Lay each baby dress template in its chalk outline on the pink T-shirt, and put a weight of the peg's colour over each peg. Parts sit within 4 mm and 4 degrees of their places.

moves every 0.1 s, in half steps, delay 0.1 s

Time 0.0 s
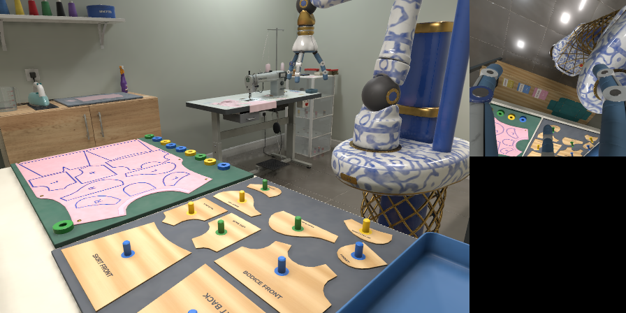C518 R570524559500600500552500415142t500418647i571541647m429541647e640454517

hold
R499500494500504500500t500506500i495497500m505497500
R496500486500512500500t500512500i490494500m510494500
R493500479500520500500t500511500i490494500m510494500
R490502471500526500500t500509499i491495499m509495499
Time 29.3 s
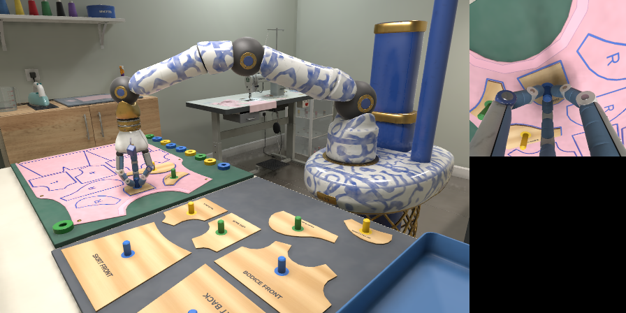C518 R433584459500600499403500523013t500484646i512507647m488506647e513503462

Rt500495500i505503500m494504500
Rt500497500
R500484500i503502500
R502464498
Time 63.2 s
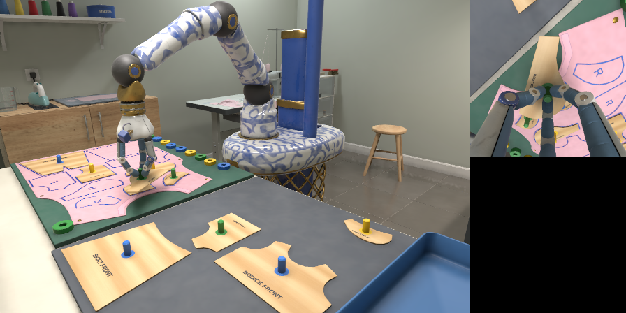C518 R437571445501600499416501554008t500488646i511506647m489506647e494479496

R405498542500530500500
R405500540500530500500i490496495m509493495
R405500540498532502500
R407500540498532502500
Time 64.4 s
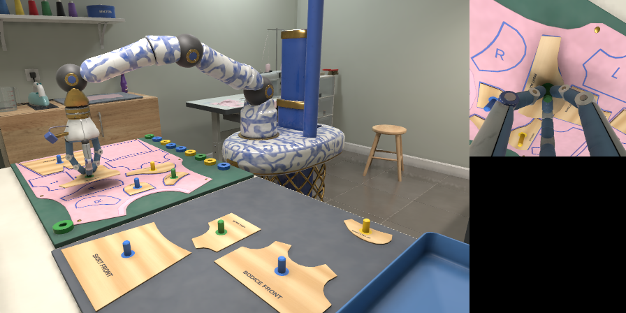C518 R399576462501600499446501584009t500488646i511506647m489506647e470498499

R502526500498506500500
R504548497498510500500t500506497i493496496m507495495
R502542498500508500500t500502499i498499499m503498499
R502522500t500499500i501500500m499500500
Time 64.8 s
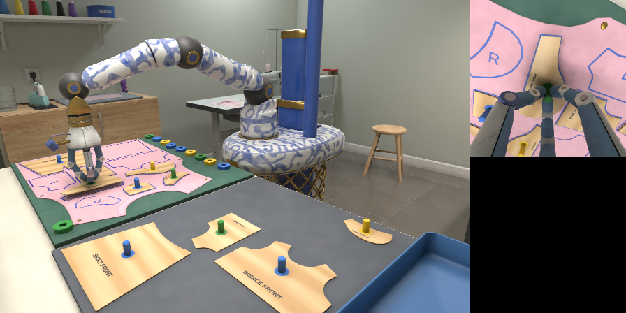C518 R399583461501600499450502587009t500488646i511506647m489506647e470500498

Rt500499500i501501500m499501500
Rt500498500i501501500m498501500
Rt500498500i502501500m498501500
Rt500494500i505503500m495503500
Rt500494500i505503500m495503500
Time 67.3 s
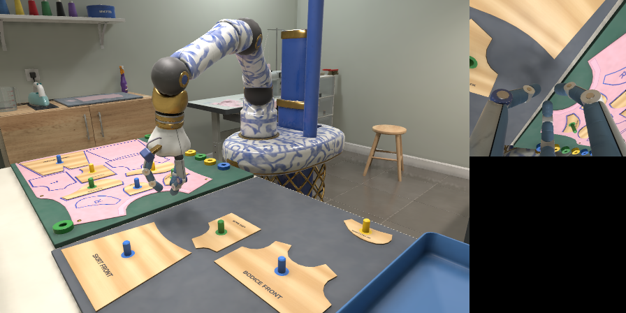C518 R470572415487598513433482572025t500479647i518510647m482510647e516493477

R592500440505492503500
R587504445505492503500
R576512450503492504500
R554520466502494502500
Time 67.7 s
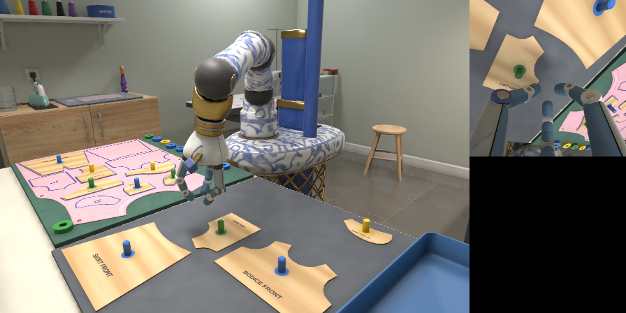C518 R490572402483597516429477567025t500479647i518510647m482510647e522506470

R530528481
R513522492500498500500
R504508497
hold
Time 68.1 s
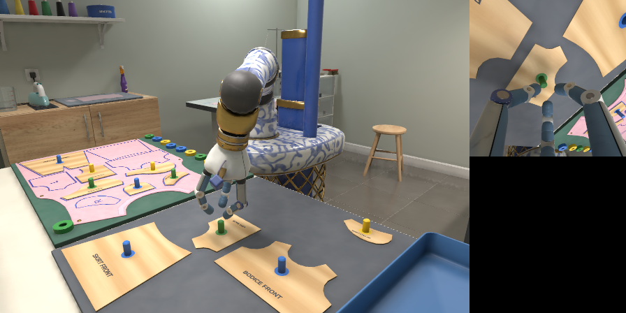C518 R496577398482597516428475565025t500479647i518510647m482510647e523512468

hold
R498512500502502498500
R498526502504502497500
R498534502504502497500
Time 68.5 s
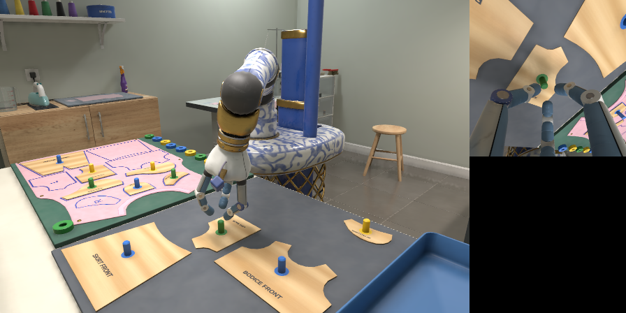C518 R495579399483597517428476565025t500479647i518510647m482510647e522515467

R500534502504502497500t500503500i497498500m504498500
R500528502t500505500i495497500m506497500
R500516500t500505500m506497499
R502506500t500505500i495497499m506497499
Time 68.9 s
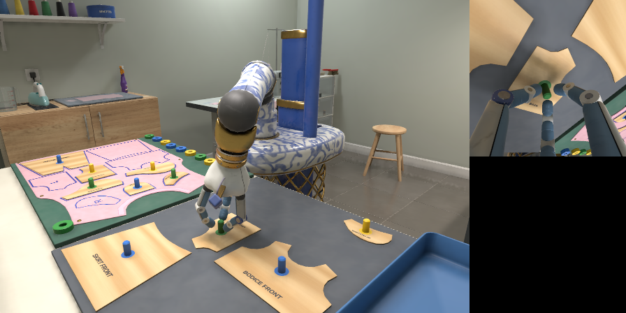C518 R495585399484597520429475566018t500483647i515509647m485508647e521519467

R500502500t500505500i495497499m505497499
Rt500505500i495497500m505497500
Rt500502499i497498499m503498499
R500496500t500504497i493496496m507496496
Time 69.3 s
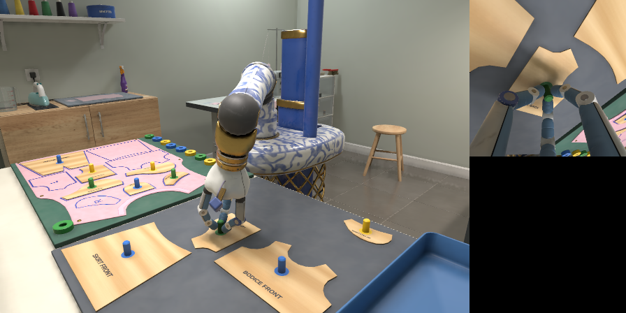C518 R495586399484597520429475566011t500486647i512507648m488507648e521519467

R500480500t500507495i490494493m510494493
R496460503
R487440508500496500500i492495495m509496495
R472432516500490500500t500507497
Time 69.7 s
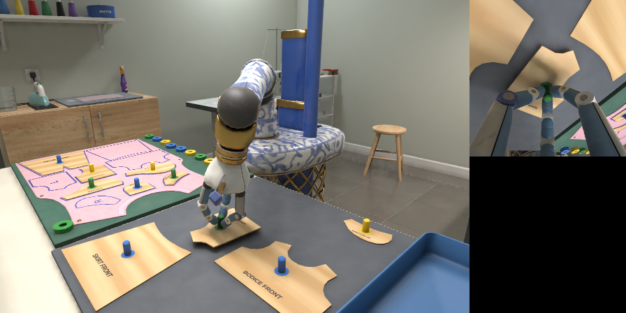C518 R495580399484597519428475565009t500486646i511506646m489505646e520515468

R448442532500482500500
R426460545502474500500
R413478553502470500500
R409492554502468500500
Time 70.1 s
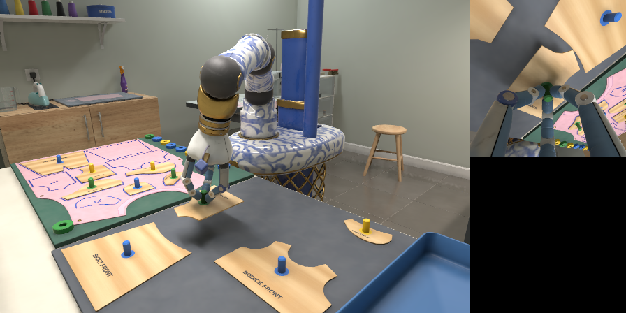C518 R482569407482597517419475553009t500487646i511506646m489506646e519497474

R409498554500468500500
R409500554500470500500
R409498554502468502500e474464528
R409498554502468502500e472470526
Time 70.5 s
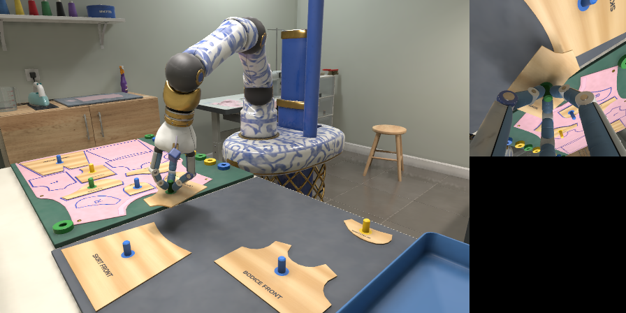C518 R462569418479597512409476532009t500487646i511506646m489506646e513487481

R411498554500468500500
R409498554500468500500
R411500552500470502500
R409500552502470502500
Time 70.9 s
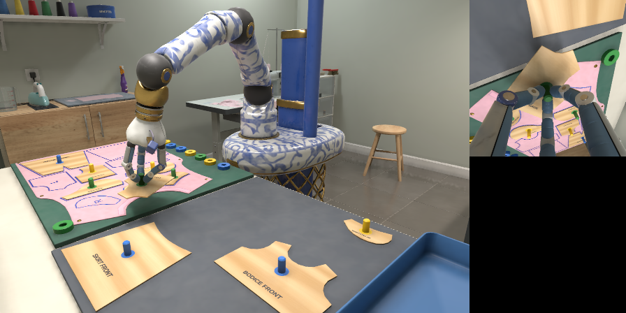C518 R442569430476597506404475509009t500487646i511506646m489506646e504482488

R407498554502468502500
R409500554500468500500
R411500554500468500500
R411500552500468500500
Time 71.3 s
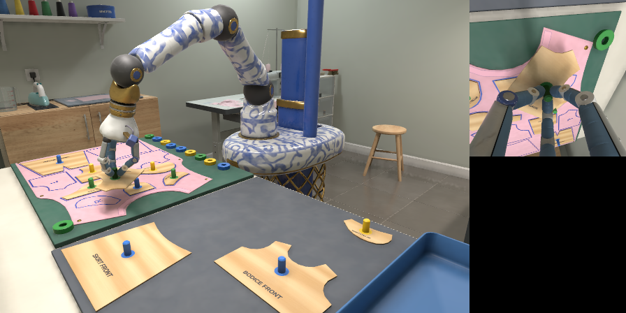C518 R422569442475597501404475486009t500487646i511506646m489506646e492480495

R411498552500468500500
R409500552500470502500
R407500552500468502500
R409500552500468500500
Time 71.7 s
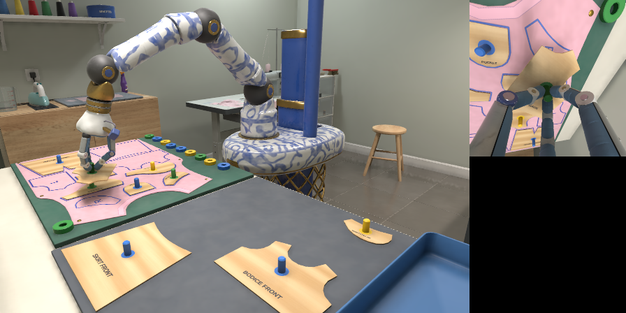C518 R402569453475597495410474464009t500487646i511506646m489506646e479483503

R409500554500468500500
R409500552500468502500
R409500552500468502500
R410502550500470500500
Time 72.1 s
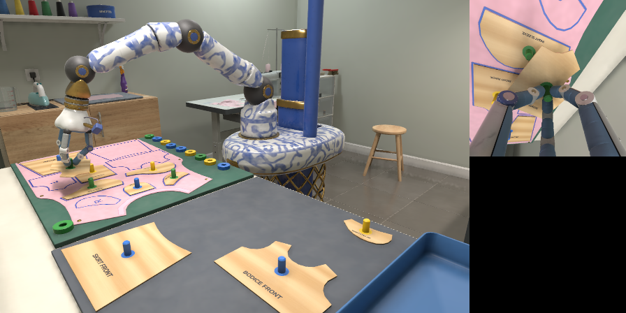C518 R382569465476597489422474443009t500487646i511506646m489506646e465492512

R418508544500472500500
R433516536500476502500
R457524523500486502500
R477528511500494502500
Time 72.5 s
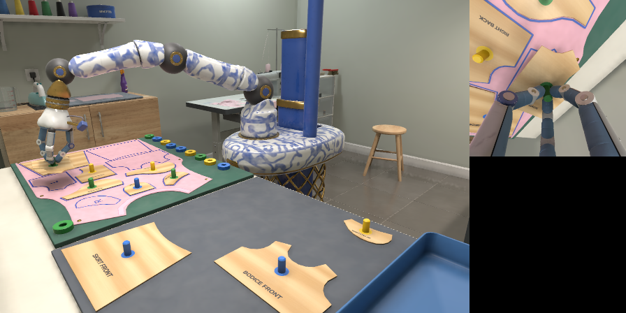C518 R366571474479597484434474429009t500487646i511506646m489506646e453509517

R492518503
hold
hold
hold
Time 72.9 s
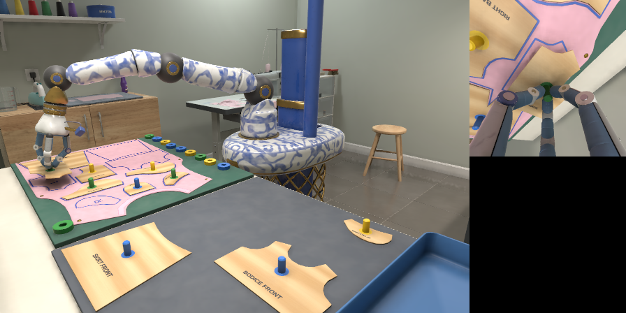C518 R364575475479596484435474428009t500487646i511506646m489506646e453511517

R498512500500496500500
R498526500502494498500
R498536500502494498500
R500536500502494498500t500505498i494496497m507497497
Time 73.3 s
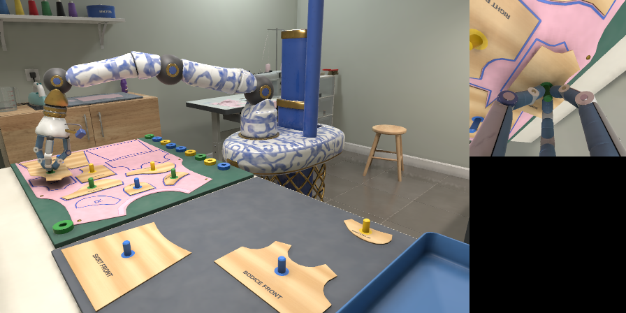C518 R364578475480597484437475426009t500487646i511506646m489506646e451515517

R500528500t500502499i498499499m502499499
R500518500t500499500i501500500m499500500
Rt500499500i501501500m499501500
Rt500498500i502501500m499501500
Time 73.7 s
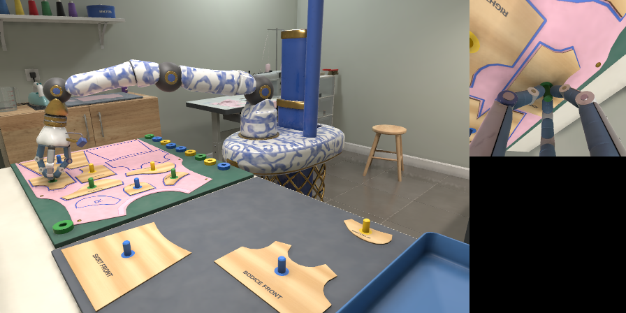C518 R364584475481597484438476425011t500486646i512507646m488506647e451518516

R500500500t500497500m498501500
Rt500494500i505503500m495503500
Rt500496500m495503500
R500498500t500497500
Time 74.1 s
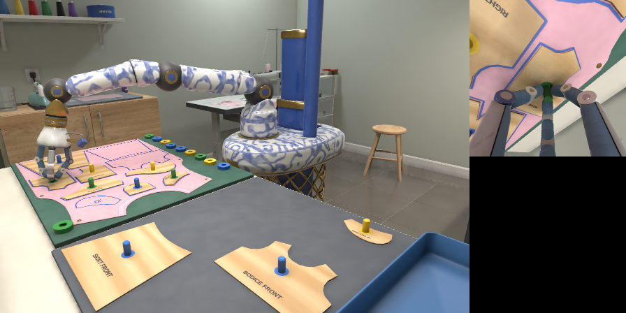C518 R364584475481597484438476425019t500481646i515508646m485508647e451518516

R500480500
R504460497i501501500m499501500
R522450487500496500500
R545452475502494498500
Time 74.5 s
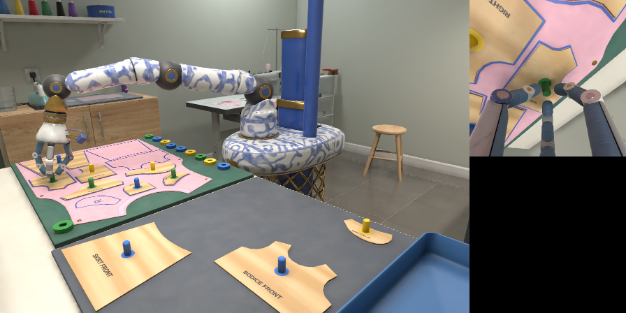C518 R365578474481597484439476425024t500479646i517510646m482510647e453512516

R569464462502492498500
R584482451502490498500
R591492446503490495500
R593496446503488495500
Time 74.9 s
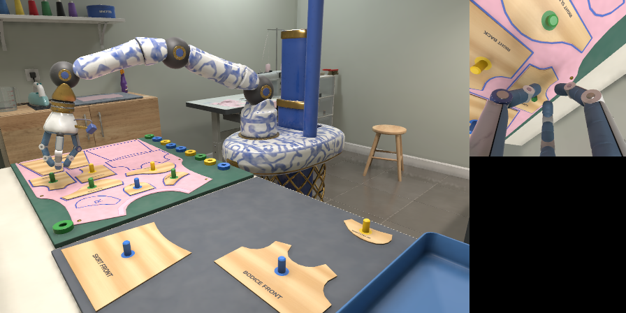C518 R380572465483597484444477420025t500479646i518510646m482510647e462494513

R593500446503488495500
R595500444504488497500
R593500444502488498500
R593498444501488496500
